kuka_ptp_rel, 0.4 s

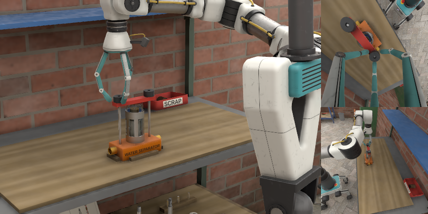R joints 110 27 -90 97 105 -95 -29, 602 -50 202, -1 0 -100, -17 99 1, 42, tips 0 -27 199, 24 14 200, -24 14 200. Torso joints 290. Base. Camera -491 1066 637, 61 -74 -29, -77 -64 -1

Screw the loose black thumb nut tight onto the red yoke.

PTP_REL {A1 -1.53, A2 -0.04, A3 1.37, A4 0.26, A5 -1.44, A6 -0.91, A7 -26.20}
GRIP(28.9)
SET_thumb({thumb_x 0.0, thumb_y 6.2, thumb_z 1.0})
SET_index({index_x -6.7, index_y -3.8, index_z 0.1})
SET_middle({middle_x 7.8, middle_y -3.7, middle_z 0.1})
SET_torso({t1 3.1})
